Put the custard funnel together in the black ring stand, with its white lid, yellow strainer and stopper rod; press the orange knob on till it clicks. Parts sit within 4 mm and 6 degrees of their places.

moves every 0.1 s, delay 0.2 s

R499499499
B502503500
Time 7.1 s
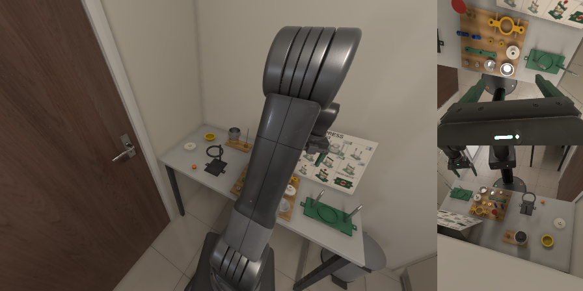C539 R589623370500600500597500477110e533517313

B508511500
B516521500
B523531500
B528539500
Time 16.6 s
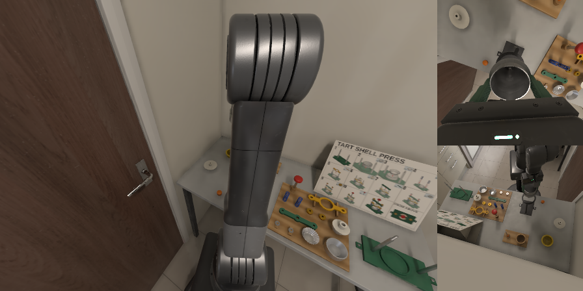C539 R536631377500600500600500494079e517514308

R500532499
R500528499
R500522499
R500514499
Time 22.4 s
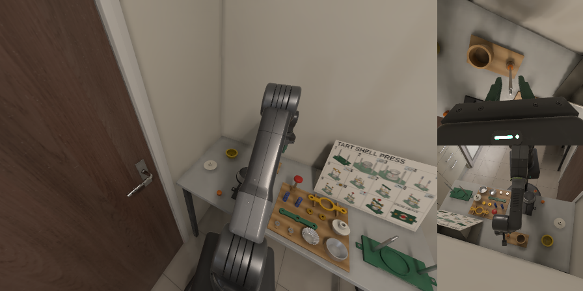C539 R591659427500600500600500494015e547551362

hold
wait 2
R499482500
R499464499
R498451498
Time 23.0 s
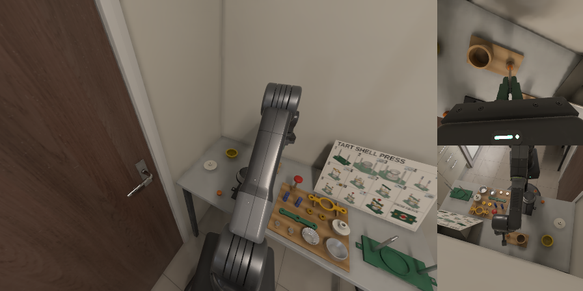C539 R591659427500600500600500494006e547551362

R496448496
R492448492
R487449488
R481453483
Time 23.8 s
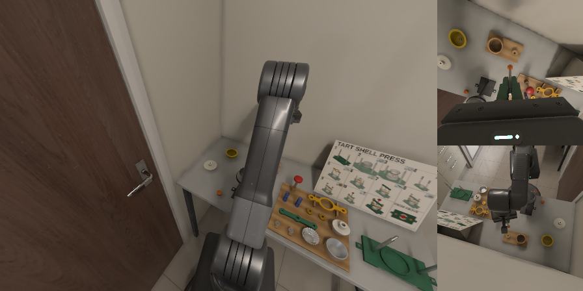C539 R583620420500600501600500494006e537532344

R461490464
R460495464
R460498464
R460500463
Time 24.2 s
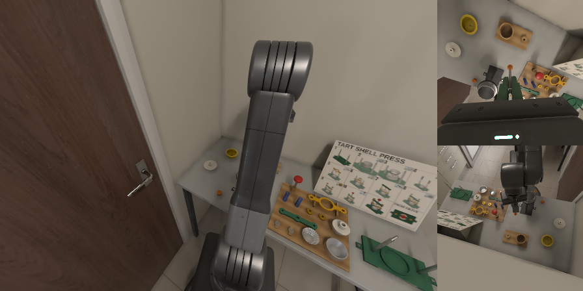C539 R565613403500600500600500494006e526519324

R461500463
R462499464
R464500467
R470505473
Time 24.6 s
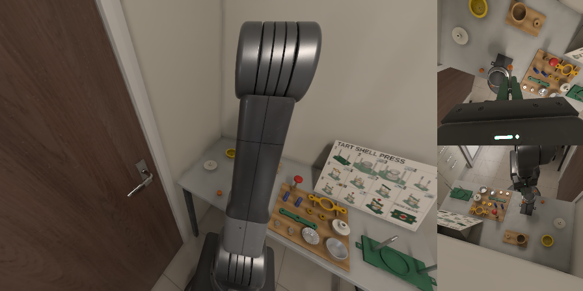C539 R548613387500600500600500494006e518514307

R478509480
R489507489
hold
R500500500500500500500
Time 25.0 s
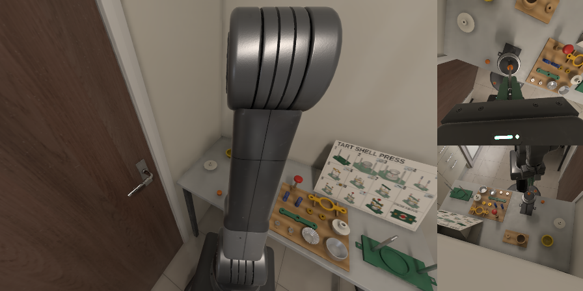C539 R537615378500600500600500494006e516512299

hold
R500501500
R500511500
R501522501
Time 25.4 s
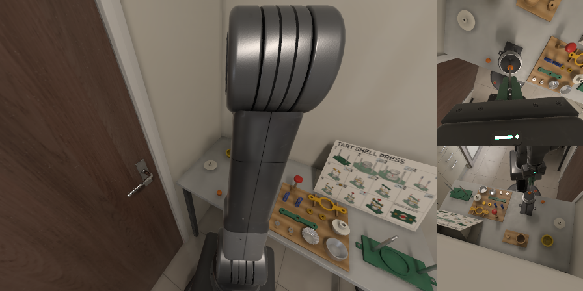C539 R536616377500600500600500494006e516512298

R501529502
R500532501
R500533500
R500532499
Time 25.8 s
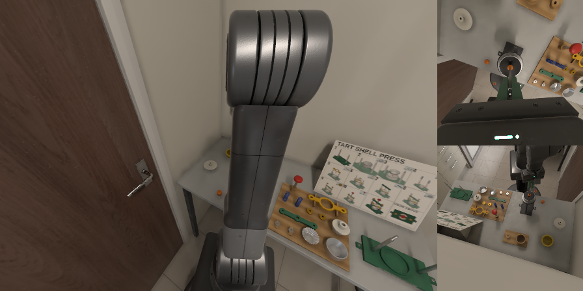C539 R536626377500600500600500494006e517514306

R500530499
R500526499
R500520499
R500513499
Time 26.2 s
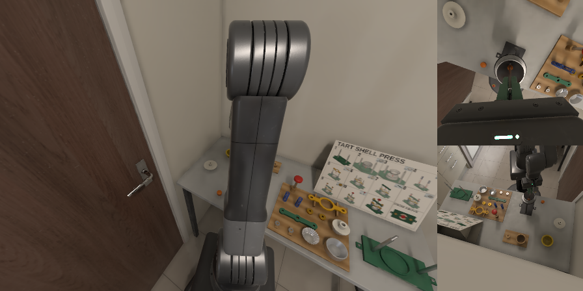C539 R536640377500600500600500494006e517516316

R500506500
hold
hold
R500500500501500500520
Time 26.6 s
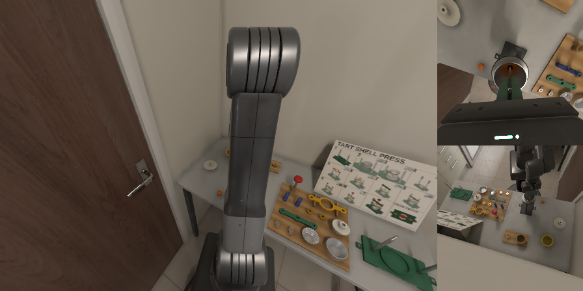C539 R536645377500600499600500494006e517517319

hold
hold
hold
hold
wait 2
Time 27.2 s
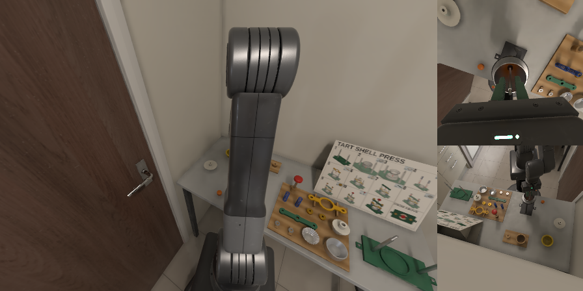C539 R536645378500600500600500494026e517517319

R500499499
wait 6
R501500499
hold
hold
hold
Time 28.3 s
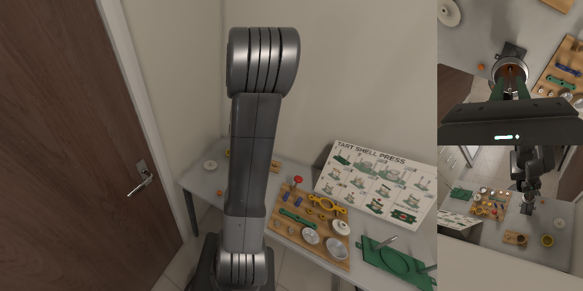C539 R536645377500600500600500494026e517517319

R500483499500500500540
R499466500500500500540
R499457505500500500540
R498458514500500500540
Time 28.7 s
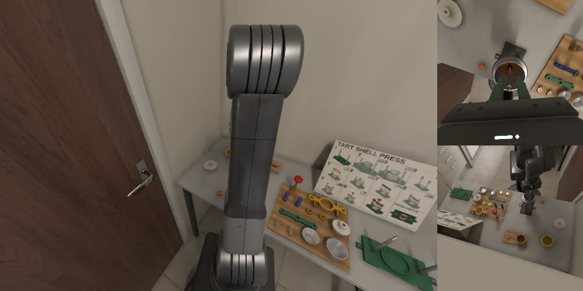C539 R536640377500600500600500494026e517516316

R495472530500500500540
R493487543500500500540
R493497550500500500540
R493501551500500500540
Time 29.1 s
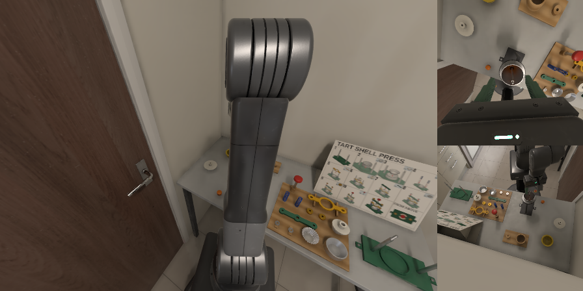C539 R534625390500600500600500494066e516516315

R492504550500500500540
R492505549500500500525
R492508548
R493511548
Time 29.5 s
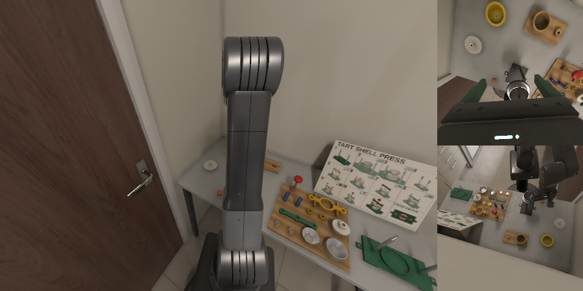C539 R531626409500600499600500494110e515521328

R493516546
R493520544
R494525541
R494530539
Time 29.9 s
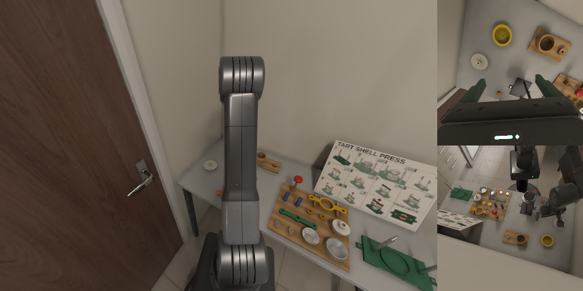C539 R528632430500600499600500494110e514531346

R495536534
R496540528
R497543522
R497545517
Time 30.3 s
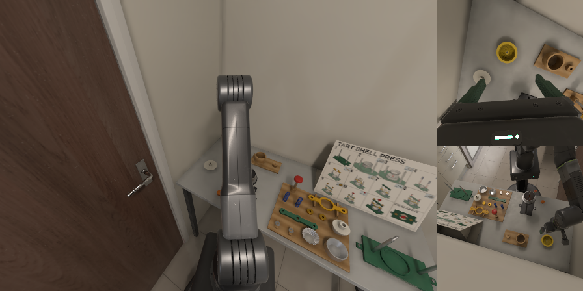C540 R525647447500600499600499494110e512545363

R498546512
R499545507
R500539504
R500531501
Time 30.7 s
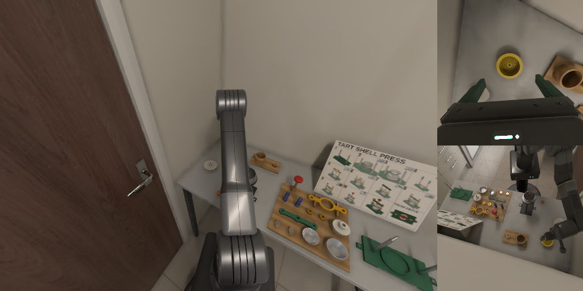C540 R524669454500600499600500494110e511563376

R500517499
hold
hold
hold
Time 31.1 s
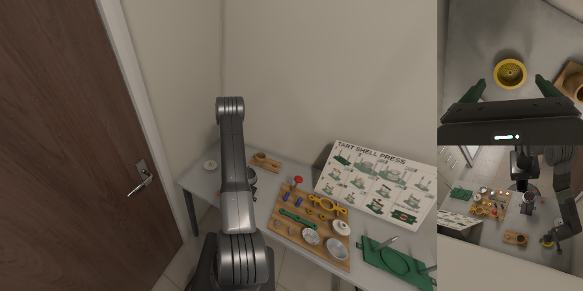C540 R524678455500600499600500494110e511567379

hold
hold
R501499499
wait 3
R500511499
R500523499
R500524499
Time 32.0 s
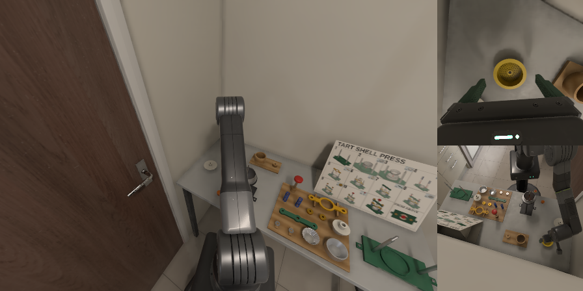C539 R524678455500600500600500494110e511568380

R500518499501500500500
R501509499
hold
R500499499
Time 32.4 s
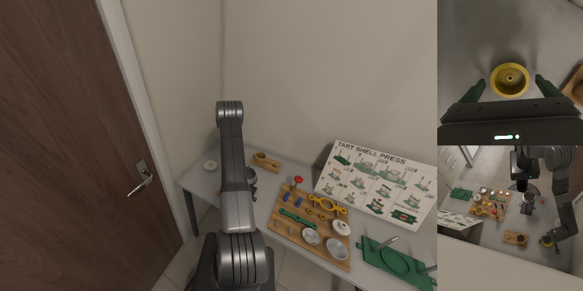C540 R524688455500600500600500494110e511573382

hold
hold
R501499499
R501499499500500500462
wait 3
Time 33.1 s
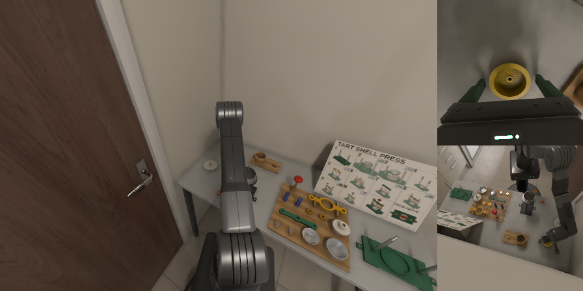C540 R524688455500600500600500494110e511573382

hold
hold
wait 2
R500482499
R500464498
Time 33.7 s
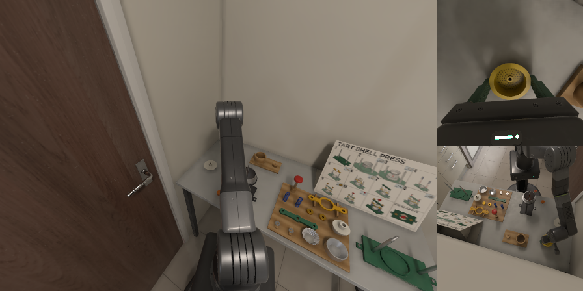C540 R524688455500600500600500494084e511573382

R501451497
R501448495
R502446491
R502447487
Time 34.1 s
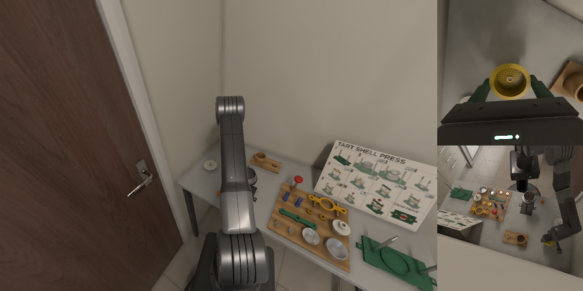C540 R524675454500600500600500494084e511565378

R503449482
R504451477
R505454471
R505458465
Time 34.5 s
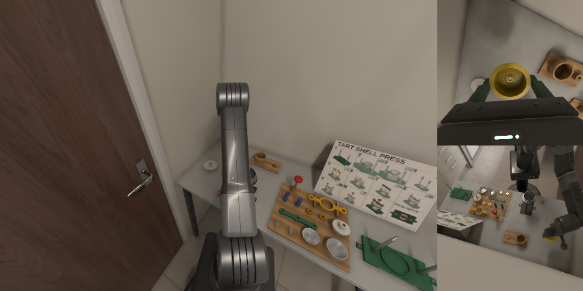C540 R525653449500600500600500494084e512551368

R506464460
R507469456
R508475452
R508481450
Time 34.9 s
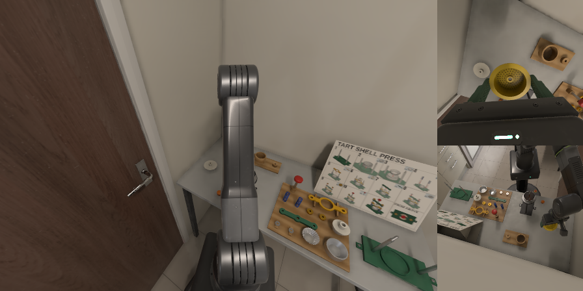C539 R527633432500600501600500494084e514532347

R508486448
R508490447
R508494446
R508497446
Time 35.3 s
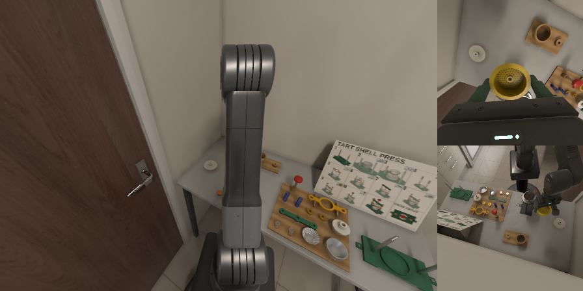C539 R531625411500600501600500494084e515521328

R508499447
R507500450
R506505459
R504510471
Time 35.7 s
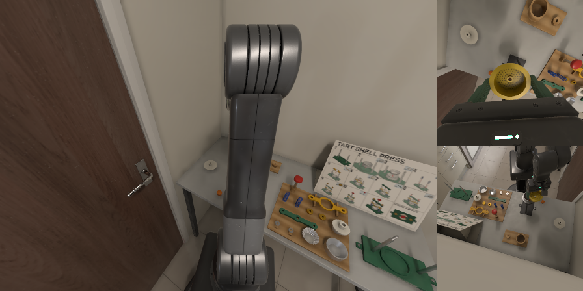C539 R535624388500600501600500494084e516514310

R502508485
R501502495
hold
hold
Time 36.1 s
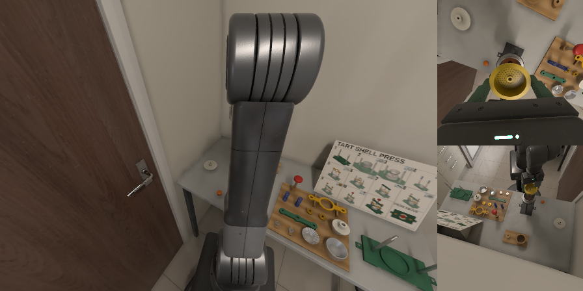C539 R536627378500600500600500494084e516513306

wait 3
R499500500
hold
R500500500
hold
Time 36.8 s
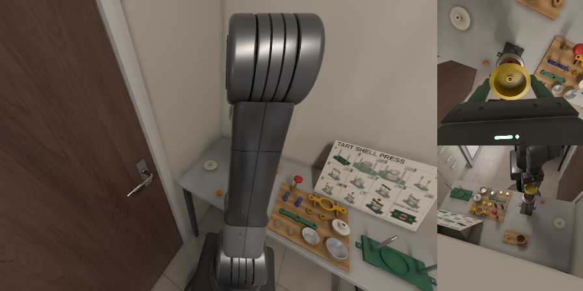C539 R536627377500600500600500494084e516513306

R500499500500500501500
R500504499
R500513499
R500519499
R500522499
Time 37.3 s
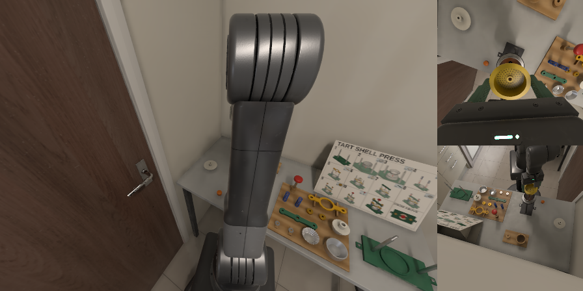C539 R536629378500600500600500494084e517514308

R500523498
R500523498
R500523498
R501523499
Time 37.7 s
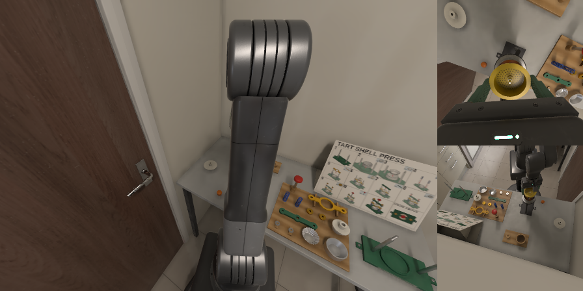C539 R536638377500600500600500494084e517515313

R500520499
R500515499
R500509499
hold
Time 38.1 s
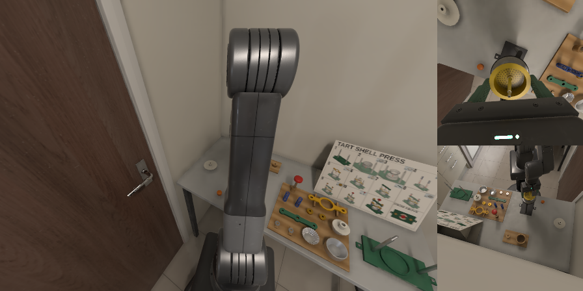C539 R536648377500600500600500494084e517518321

R500500499
hold
hold
R500500499500500500514
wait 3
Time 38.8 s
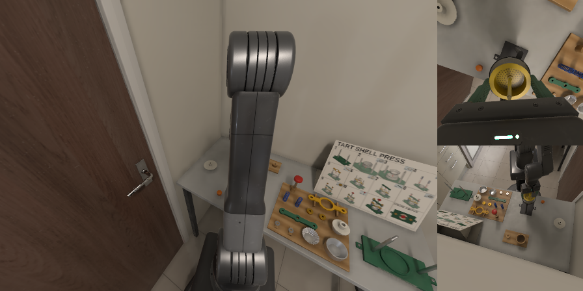C539 R536650377500600500600500494084e518518323

hold
hold
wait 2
R500481500
R500463500
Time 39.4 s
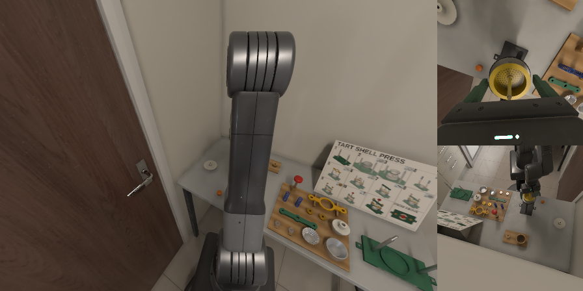C539 R536650377500600500600500494098e517518323

R498452500
R495451504
R484461517
R473477530
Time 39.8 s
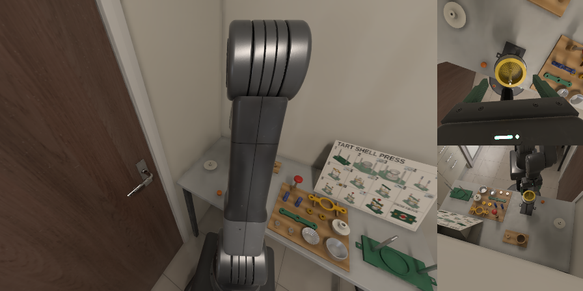C539 R536634378500600500600500494098e517515312

R466492538
R464500540
R463506540
R464509540
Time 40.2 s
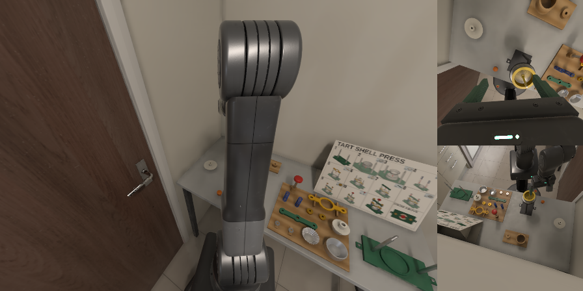C539 R524625391500600500600500494098e514515313

R465514539
R466518538
R467524535
R470529533
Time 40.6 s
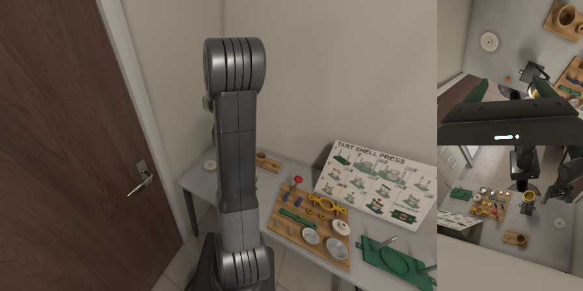C539 R508630408500600499600500494098e508521328

R474535530
R477541525
R481546520
R485549515
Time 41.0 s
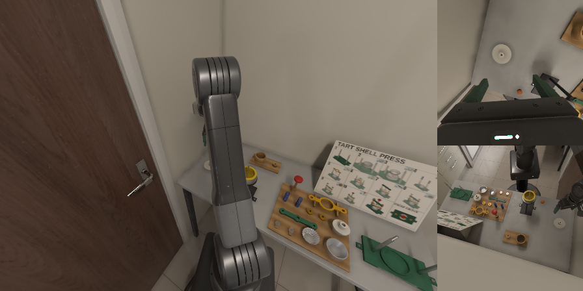C539 R494647424500600499600500494098e498534348

R491550511
R495549507
R497543503
R499534501
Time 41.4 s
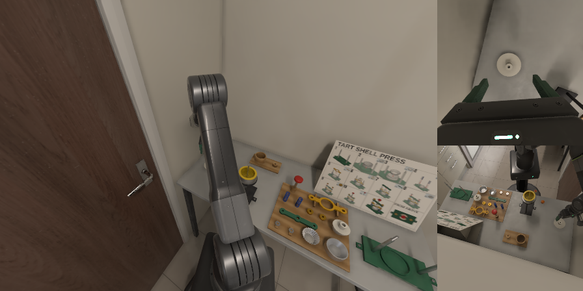C539 R489666429500600499600500494098e494544358

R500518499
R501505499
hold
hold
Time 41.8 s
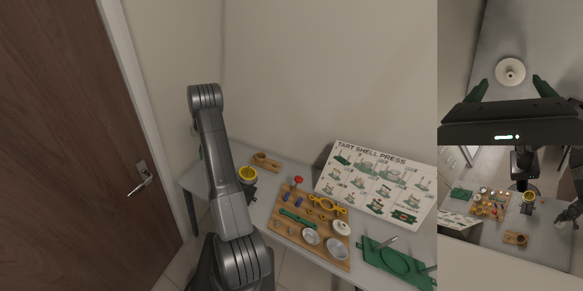C539 R488678430500600500600500494098e491552365

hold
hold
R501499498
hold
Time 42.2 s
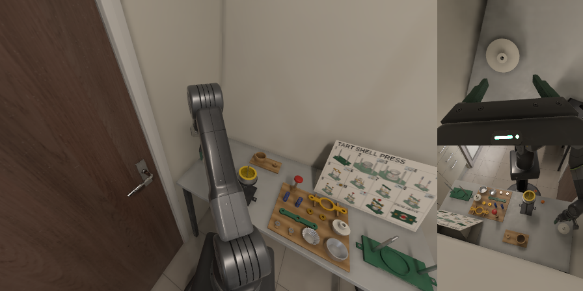C539 R488678430500600500600500494098e491552365

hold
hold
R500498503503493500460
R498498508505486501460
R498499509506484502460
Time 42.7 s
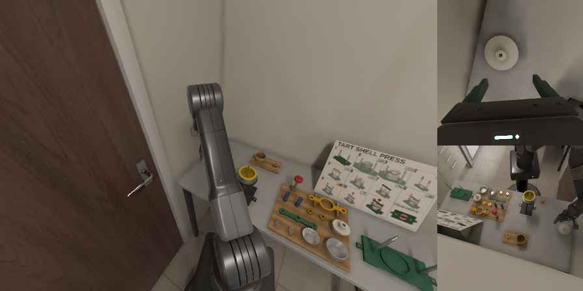C539 R488678429500600500600500494098e491552365

R498500509506485502500
R498499509506485502467
R498498509506484502500
R498498509506484502500
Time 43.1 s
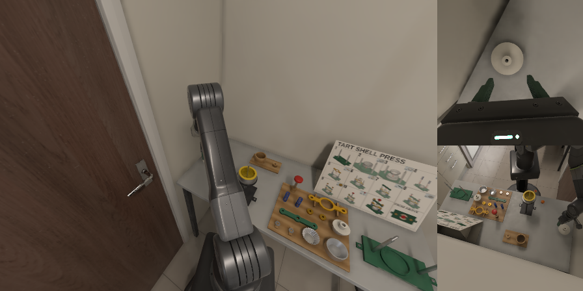C539 R487678434496600509598502519058e492552365

R498499509506485502500
R498499509506485502500
R498499509506485502500
R498498510506486501500
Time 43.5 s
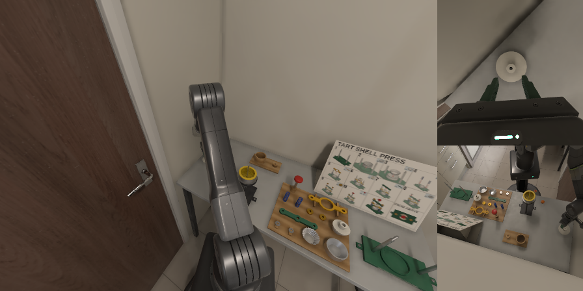C539 R486678438491598515592502539050e493552366

R498499510505488501500
R498499506503493501500
hold
hold
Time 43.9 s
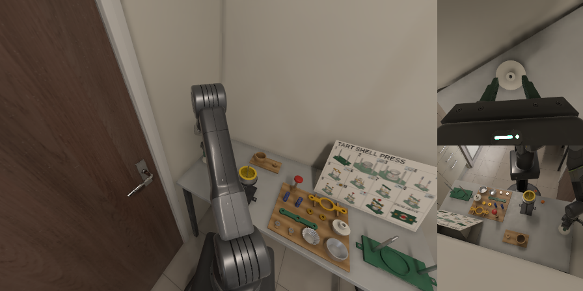C539 R485678443485597521581500558050e494553367

hold
R501511499
R501523499
R500525499
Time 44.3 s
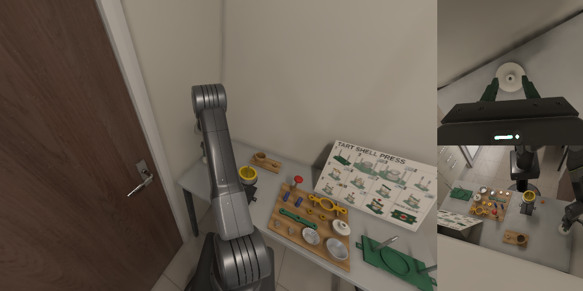C539 R484678443485596521580500560050e494553367

R500518499
R500509498
hold
R501499499
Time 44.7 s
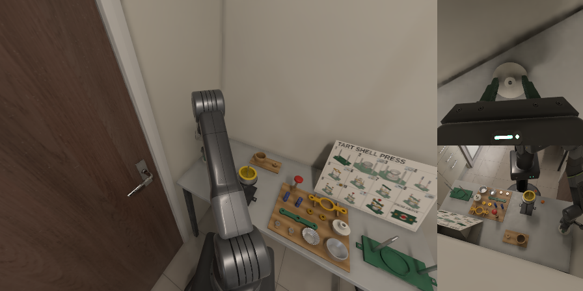C540 R484688443485597521580500560050e493559371

hold
R501499499500500500460
R501499499500500500460
R500499499500500500460
hold
R501499499500500500460
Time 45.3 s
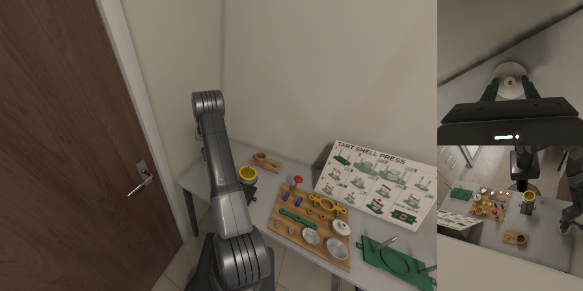C539 R484688443485597521580500560050e493560371

R501499499500500500473
hold
hold
R500482499
R501465499
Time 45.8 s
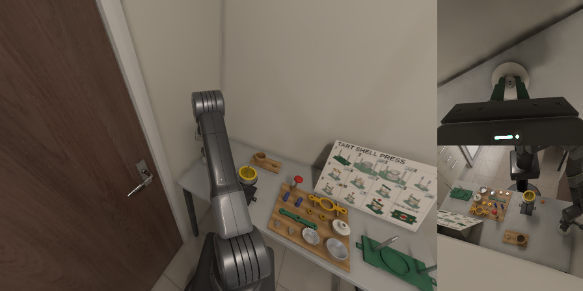C539 R484688443485597521580500559022e493560371

R502454497
R503451496
R505449494
R507449491
